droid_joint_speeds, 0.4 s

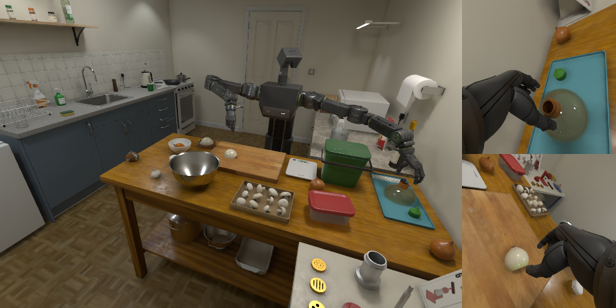R joints 116 61 -116 125 74 -50 41, 477 -169 193, 0 0 -100, 87 50 0, 26, tips 13 13 105, 12 65 105, 5 36 62, -9 34 55, -18 32 50. L joints 70 75 -70 39 77 -51 16, 462 764 126, 0 -1 -100, -65 -76 0, 72, tips 13 3 104, 18 -82 105, 3 -82 105, -11 -82 102, -23 -81 89. Torso joints 791. Base. Camera 1664 376 693, -81 -37 -46, -44 90 3

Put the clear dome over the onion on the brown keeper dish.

[0.00, 0.00, 0.00, 0.00, 0.00, 0.00, 0.00, 0.69, 0.000, 0.000, 0.000, 0.000, 0.000, 0.000, 0.000, 0.000, 0.000, 0.000, 0.000, 0.000, 0.000, 0.000, 0.000, 0.00, -0.01, 0.00, -0.01, -0.01, 0.00, 0.02, 0.10, 0.000, 0.000, 0.000, 0.000, 0.000, 0.000, 0.000, 0.000, 0.000, 0.000, 0.000, 0.000, 0.000, 0.000, 0.000, 0.000, 0.000, 0.000, 0.000]
